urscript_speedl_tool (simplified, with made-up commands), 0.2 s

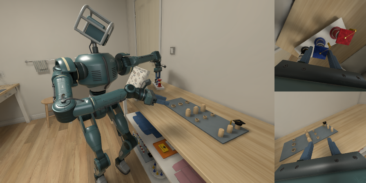R 143 293 628, 94 34 6, 5 3 -100, 48. L 234 368 1463, 0 100 -1, -66 0 -75, 50. Base. Camera 484, -2 34 94, 100 5 0

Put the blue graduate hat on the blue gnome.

right: speedl(in_tool([0.000, 0.000, 0.000, 0.00, 0.00, 0.00]), a=5)
right: rq_move(143)
left: speedl(in_tool([-0.001, 0.000, -0.004, 0.00, 0.00, 0.00]), a=5)
left: rq_move(139)
set_base([0.000, 0.000, 0.00])
